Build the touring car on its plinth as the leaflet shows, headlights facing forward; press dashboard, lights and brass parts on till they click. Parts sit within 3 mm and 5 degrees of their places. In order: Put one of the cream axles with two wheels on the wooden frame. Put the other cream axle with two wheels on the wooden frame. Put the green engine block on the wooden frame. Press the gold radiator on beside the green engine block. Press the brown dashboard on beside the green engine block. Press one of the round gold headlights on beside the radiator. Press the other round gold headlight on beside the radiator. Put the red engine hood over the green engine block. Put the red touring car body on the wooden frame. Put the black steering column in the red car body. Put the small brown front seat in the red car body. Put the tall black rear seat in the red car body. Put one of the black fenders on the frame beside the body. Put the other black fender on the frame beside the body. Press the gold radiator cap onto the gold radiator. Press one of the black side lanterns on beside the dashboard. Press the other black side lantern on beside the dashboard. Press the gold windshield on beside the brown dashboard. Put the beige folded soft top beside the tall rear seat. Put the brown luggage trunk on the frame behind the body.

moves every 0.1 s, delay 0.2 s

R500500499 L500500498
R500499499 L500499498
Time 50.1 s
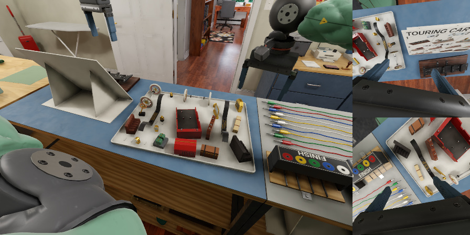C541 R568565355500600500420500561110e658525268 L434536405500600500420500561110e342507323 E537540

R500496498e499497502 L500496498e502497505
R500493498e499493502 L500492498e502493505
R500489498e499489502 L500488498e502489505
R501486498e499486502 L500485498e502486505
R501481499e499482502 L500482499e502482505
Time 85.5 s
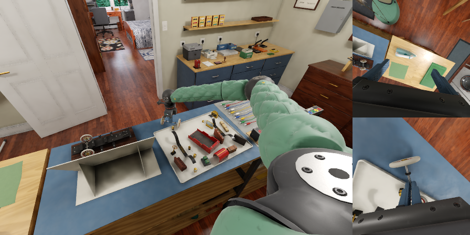C542 R493687447503600499528501596004e591584386 L309535221500600500417500445110e356506106 E466541

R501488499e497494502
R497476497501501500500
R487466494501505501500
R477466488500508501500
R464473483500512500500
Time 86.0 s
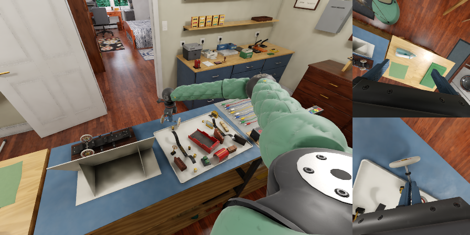C542 R492683447503600499529500596004e592581386 L309535221500600499417500445110e356506106 E466541

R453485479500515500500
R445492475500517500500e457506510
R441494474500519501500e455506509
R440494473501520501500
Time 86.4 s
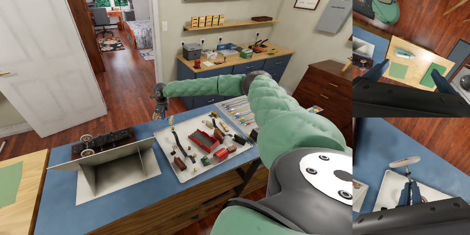C542 R477673441502600499544500590006e585580389 L309535221500600500417500445110e356506107 E466541

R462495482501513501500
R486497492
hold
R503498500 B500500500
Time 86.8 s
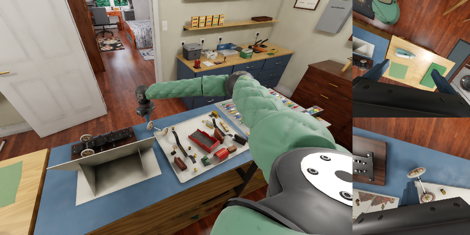C542 R455670431501600500564499576000e571581392 L309535221501600499417500445110e357506106 E466541

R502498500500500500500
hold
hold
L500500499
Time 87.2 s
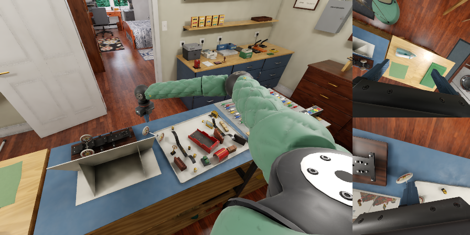C542 R455670431501600500565500576000e571581392 L309534221500600500417500445110e357506106 E466541

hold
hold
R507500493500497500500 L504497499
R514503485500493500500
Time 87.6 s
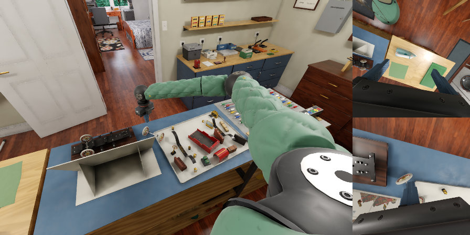C542 R455670431501600500565499576000e571581392 L309535221501600500417500445110e357506106 E466541

R520512477499489500500
R523521474499486500520
R520525476499487499500
R514521484499492499500
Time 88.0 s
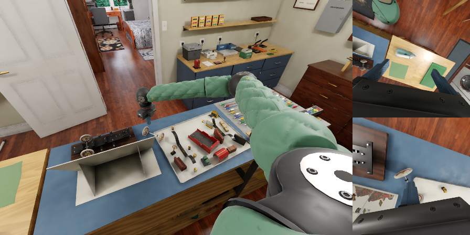C542 R459673426501600500558500581000e576582391 L309535221500600500417500445110e357506106 E466541

R507513492499496500500
hold
hold
hold
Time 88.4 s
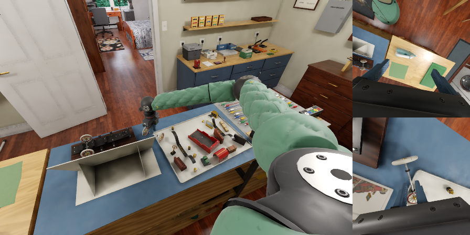C542 R465682418502600499546500589020e580585389 L309535222500600500417500445110e356506107 E466541

hold
hold
hold
hold
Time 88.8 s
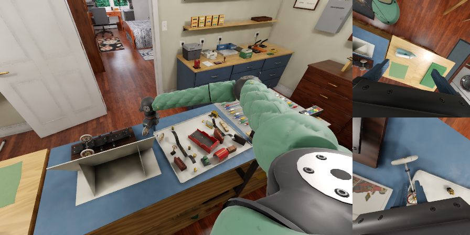C542 R465682418502600498546500589020e580585389 L309535221500600500417500445110e357506107 E466541

R500507499
R500515498501500500500
R500516498
R501509500
R501503500
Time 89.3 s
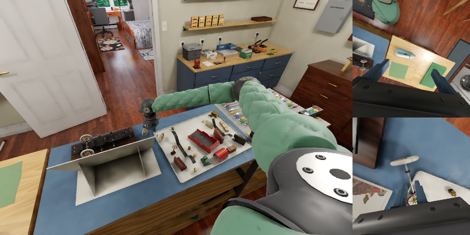C542 R465685418503600499546500589020e579587389 L309535222500600500417500445110e357506107 E466541

hold
R501499499500500500480
R502499500
hold
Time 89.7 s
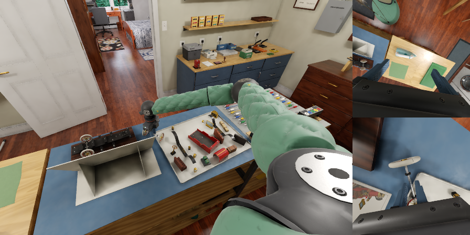C542 R464688418502600499546500589020e578588389 L309535221500600500417500445110e357506106 E466541

hold
hold
hold
R499487499500501500500
R493474499500504500500e493490504
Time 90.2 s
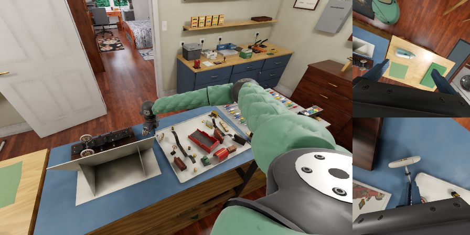C542 R465688418503600499546500589004e578588389 L309535222500600500417500445110e357506107 E466541

R474465498500510501500e478490507
R455464496500517501500e461495508
R441467495501522500500e447499508
R437472495501524500500e441501506
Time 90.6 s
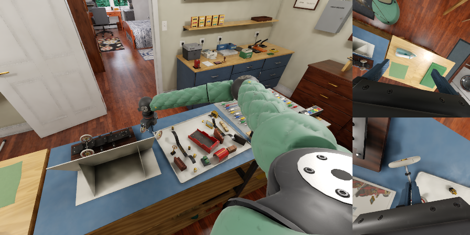C542 R460680418502600499552500585004e576585390 L309535221500600500417500445110e356506106 E466541

R440483494501524501500e443506502
R445494495501522501500e444507499
R455510496501518501500
R465521497501514501500
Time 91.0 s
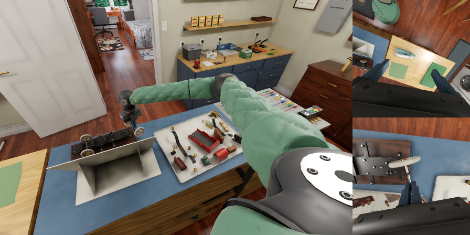C542 R434669416501600499578499563004e556584393 L309535222501600499417500445110e357506107 E466541

R480526498501509501500
R493522499
R500514500500501501500
hold
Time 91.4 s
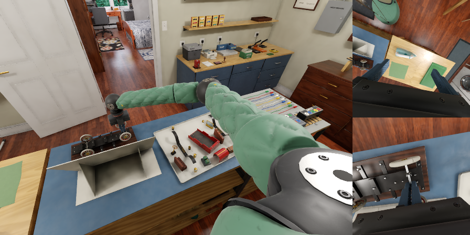C542 R419676415501600500589499545004e540590391 L310535221500600499417500445110e358506106 E466541

hold
hold
hold
R502499500
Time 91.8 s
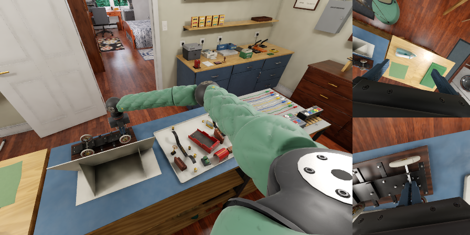C542 R418680415500600500590500544004e539592390 L310535221500600500417500445110e358506106 E466541

R503501500
R503502500
R502503499501500500500
R501503499
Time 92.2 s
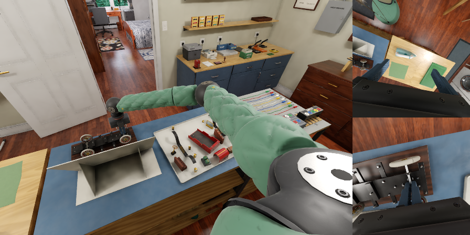C542 R419680415500600500590500544004e539592390 L309535222500600500417500445110e358506106 E466541

R501503499
R501503500
R502503500
hold
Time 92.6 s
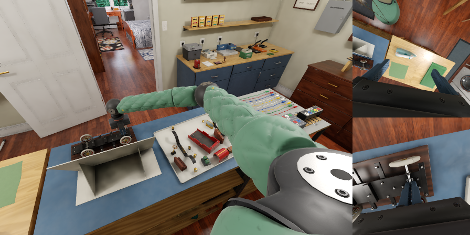C542 R418682415500600501590500544004e539593390 L309535221500600500417500445110e358506106 E466541

hold
R501498500
hold
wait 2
R502499499500500500510
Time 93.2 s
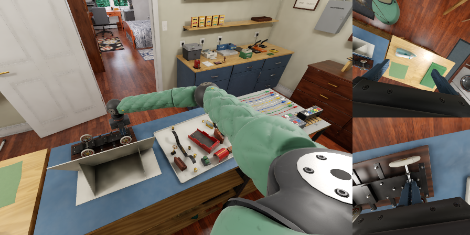C542 R418683415500600501590500544004e538593390 L309535222500600500417500445110e357506107 E466541

R502499499500500500508
hold
hold
hold
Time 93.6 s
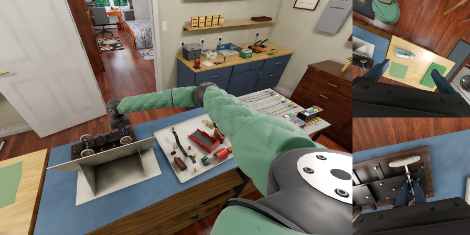C542 R418683415500600501590499544014e539593390 L309535221500600500417500445110e358506106 E466541

hold
R503488499
R507477499
R523468498500501501500
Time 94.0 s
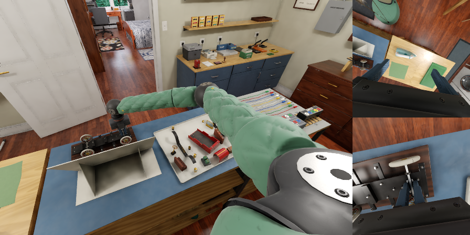C542 R419683415500600501590499544012e538593390 L309535222500600500417500445110e357506106 E466541

R540468496
R552474495500501500500
R557484493499501500540
R562493491499502500540
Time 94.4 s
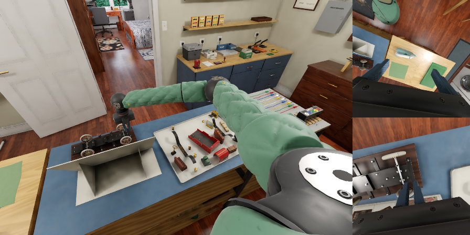C542 R430671414499600501590500543012e550588392 L310535221501600500417500445110e358506106 E466541

R568498490499502499540
R570500487499502499519e558493491
R569500486e559491488
R570501483500501500500e559490485
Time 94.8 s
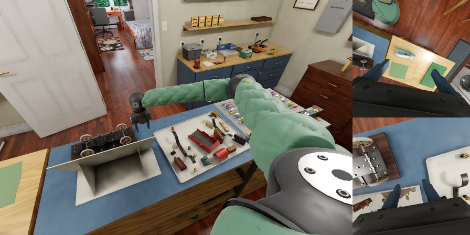C542 R455668410500600501591500541057e574584391 L309535222500600500417500445110e357506107 E466541

R568501481500502500500e557491482
R567502478e555491479
R566504475499502500500e554490476
R566505473e551489474
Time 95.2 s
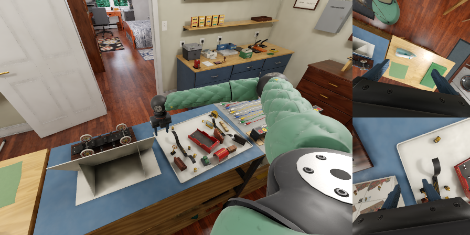C542 R484668402500600501592500539057e601579384 L309534221500600500417500445110e356506107 E466541

R565506470499502499500
R562506469
R563506467500502500500
R562507466
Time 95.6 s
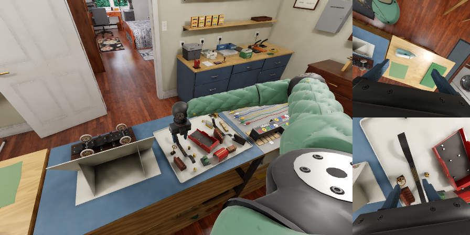C542 R510671391500600500593500537057e624574372 L308534222500600500417500445110e356506107 E466541

R557507466500502500500
R547512471
R536518478
R523520486
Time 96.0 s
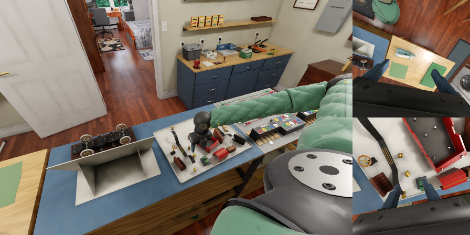C542 R534674377500600501594500534057e645567356 L308534222500600500417500445110e355506108 E466541

R514517491
R506510496
hold
hold
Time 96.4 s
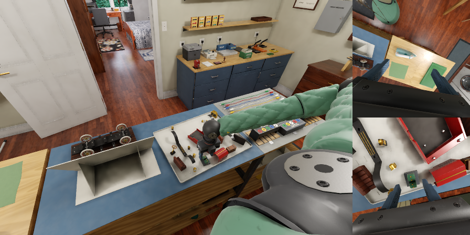C542 R543682371500600500594500534057e651565351 L308535222500600499417500445110e354506108 E466541

R501498499500501500500
hold
hold
hold
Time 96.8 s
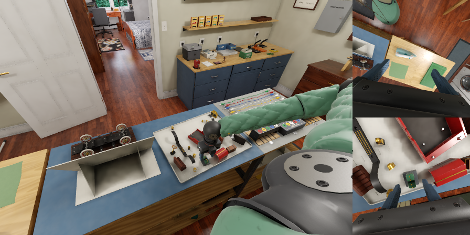C542 R543682371500600500594500533057e651565350 L308534222500600500417500445110e355506108 E466541

hold
R500499500
hold
hold
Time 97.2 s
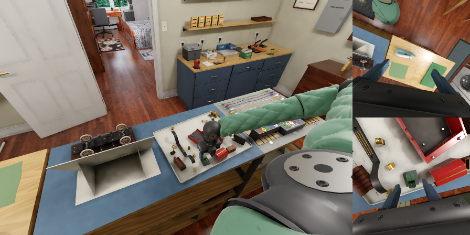C542 R543682371500600500594500533057e651565350 L308535222500600499417500445110e355506108 E466541

hold
R501507499
R501514500499499500500
R501520500
R501521500e490507510
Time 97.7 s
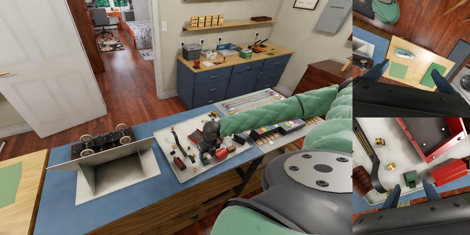C542 R543683371500600500594500533057e650565351 L308535222500600500417500445110e355506108 E466541

R502518499
R501509500
R501504499
hold
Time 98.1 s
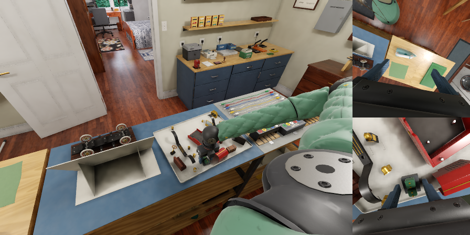C542 R543692371500600499594500534057e647568354 L308534222500600499417500445110e355506108 E466541

hold
R501498499500500500474
hold
R501499500
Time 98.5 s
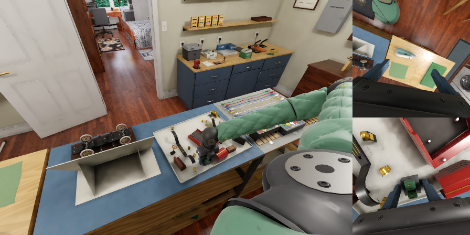C542 R543693371500600499594500534057e647569354 L308534222500600500417500445110e355506108 E466541

hold
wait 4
R502499499
hold
hold
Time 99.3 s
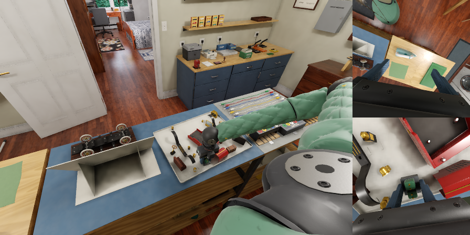C542 R543693371500600499594500534042e647568354 L308534222500600499417500445110e355506108 E466541

hold
R498488500500499500500
R494475502500498500500
R486463507500495500500
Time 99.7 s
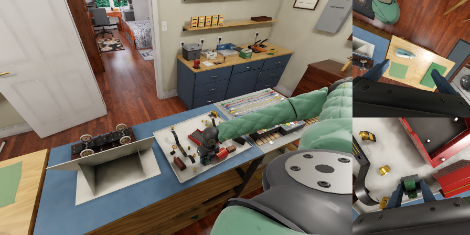C542 R544693371500600499594500534042e647568354 L308534222500600499417500445110e355506108 E466541

R477457513500491500500
R467462518500487500500
R458473522500484500500
R449485527500481500500
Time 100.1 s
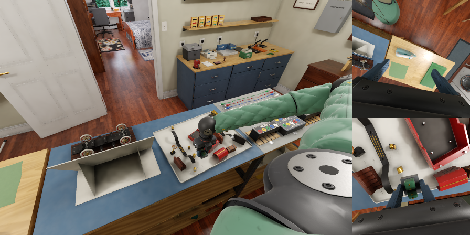C542 R536677376500600499590500543042e647566354 L308534222500600500417500445110e355506108 E466541

R442491529500478501500e452516538
R440494529500477501500e447515538
R438494528501476501500e443514537
R437494526501476500500e440514535
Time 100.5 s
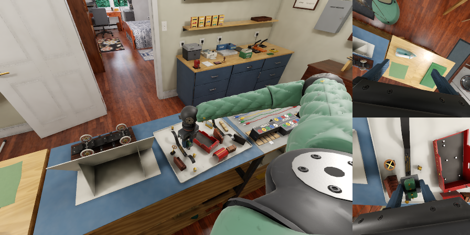C542 R514672387500600499574501567042e633572366 L308535222500600499417500445110e355507108 E466541

R437492524501476500500e440512531
R436493522500477500500e437509529
R436494520500477501500
R436495517501477501500
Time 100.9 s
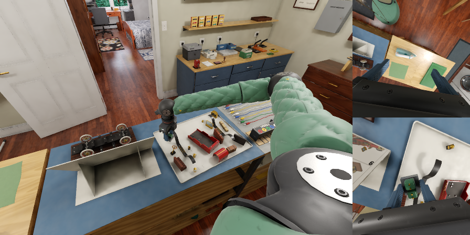C542 R487670398501600499546500589042e610577380 L308535222500600499417500445110e356506107 E466541

R434494516501476501500
R435494513500476500500
R434493511500476500500
R435494508501477501500
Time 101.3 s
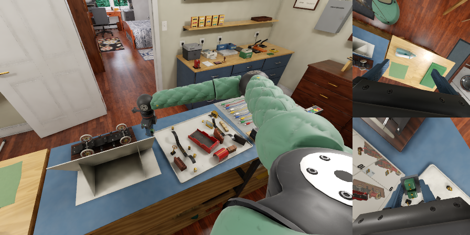C542 R460668405501600499513500599042e585579389 L309535222500600499417500445110e356506107 E466541

R433495507501477501500e427501506
R436498506500478501500
R442504505500480501500
R453516503501483501500
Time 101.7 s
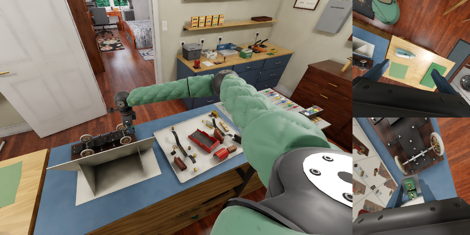C542 R431666409501600500479501598042e557581394 L309535221500600499417500445110e357506106 E466541

R465523502501488500500
R481524502500493500500
R490519500500496501500
R497510500501498501500
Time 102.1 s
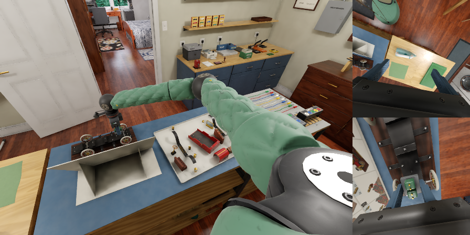C542 R413674411501600500458501591042e536584392 L310535222501600499417500445110e358506107 E466541

hold
hold
hold
hold
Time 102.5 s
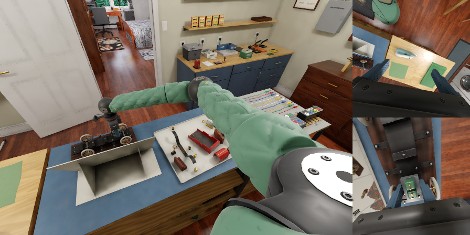C542 R411678411500600500456500590042e531587391 L310535221500600500417500445110e358506106 E466541

R501500500
R502501501499500500500
R502502500
R502503500
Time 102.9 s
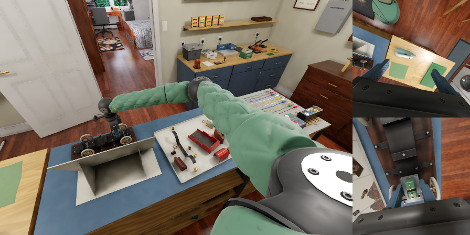C542 R411678411501600500456500590042e531587391 L310535222500600500417500445110e358506107 E466541

R501503499
R501504500
R501504500
R501504499
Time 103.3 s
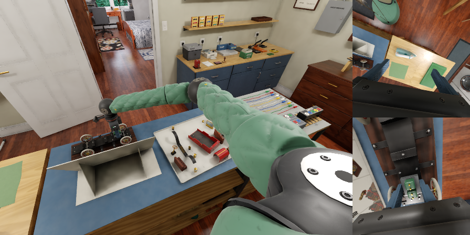C542 R411680411501600499456501590042e531588391 L310535221500600500417500445110e358506106 E466541

hold
hold
R501499500500500501510
R501499500500500501506
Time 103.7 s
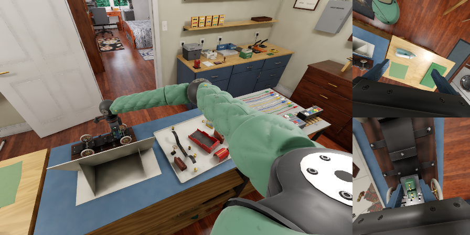C542 R411682411501600500456501590042e530589390 L309535222500600500417500445110e358506106 E466541

hold
hold
hold
hold
